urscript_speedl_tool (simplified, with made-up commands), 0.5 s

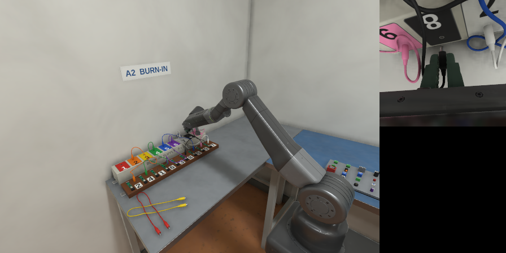R -46 485 1083, -31 71 63, -90 -1 -44, 11. Base. Camera 1406, -3 39 92, 100 7 0

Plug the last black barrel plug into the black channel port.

speedl(in_tool([0.011, 0.000, 0.009, 0.01, -0.01, 0.00]), a=5)
rq_move(254)
set_base([0.000, 0.000, 0.000])
